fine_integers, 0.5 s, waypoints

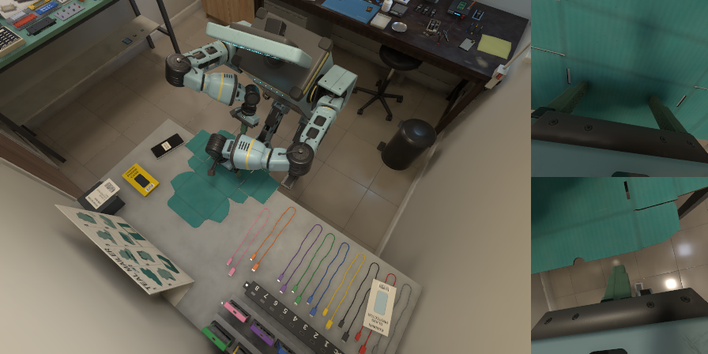R 329 -39 855, 41 0 -91, -1 -100 0, 0. L 519 37 871, -10 1 -100, 0 -100 -1, 110. Base. Camera 840 504 1883, -34 -27 -90, -61 79 -1
32911,-3855,85474,-30695,151,-6583,0,51890,3727,87062,-31303,52,1554,10988,0,0,0

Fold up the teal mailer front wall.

34849,-3477,84180,-30673,165,-6627,28,51866,3734,85466,-31327,58,1505,10987,1,0,-1
